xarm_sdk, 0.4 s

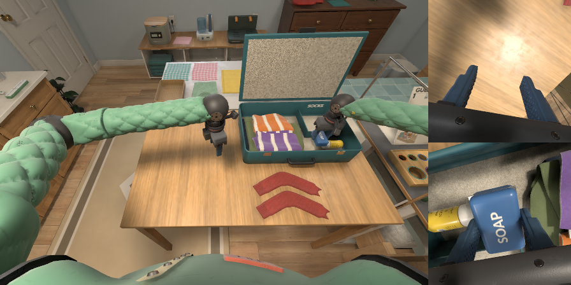R 714 -543 900, 0 -1 -100, 0 100 -1, 55. L 580 -26 1012, 0 0 -100, -94 -35 0, 60. Base. Head 0 52. Camera 130 -30 1620, 61 1 -79, 0 -100 -2
right.set_servo_cartesian([714.4, -543.2, 899.6, -179.6, 0.1, -179.7])
right.set_gripper_position(422)
left.set_servo_cartesian([579.6, -25.6, 1011.9, -180.0, 0.1, -69.7])
left.set_gripper_position(463)
base.move(0.0, 0.0, 0.0)
head.move(-0.1, 52.0)

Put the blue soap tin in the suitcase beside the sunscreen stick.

right.set_servo_cartesian([712.9, -540.8, 895.0, -179.6, 0.0, -179.8])
right.set_gripper_position(385)
left.set_servo_cartesian([578.6, -24.1, 1012.4, -179.9, 0.0, -69.7])
base.move(-0.1, -0.1, 0.0)
